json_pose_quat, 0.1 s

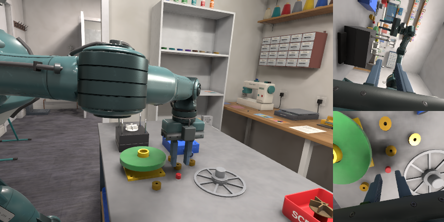R 510 -266 55, -1 0 -100, 99 -14 -1, 30. L 479 127 125, -15 -99 1, 1 0 100, 30. Base. Camera 203 -714 323, 48 85 -22, 88 -48 6
{"right": {"position": [0.510, -0.266, 0.055], "rotation": [0.002, -0.756, -0.654, 0.004], "gripper": 0.030}, "left": {"position": [0.479, 0.127, 0.125], "rotation": [0.707, 0.703, -0.047, -0.057], "gripper": 0.030}, "base": [0.000, 0.000, 0.000]}

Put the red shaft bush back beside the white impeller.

{"right": {"position": [0.510, -0.266, 0.048]}, "left": {"rotation": [0.708, 0.702, -0.047, -0.057]}}
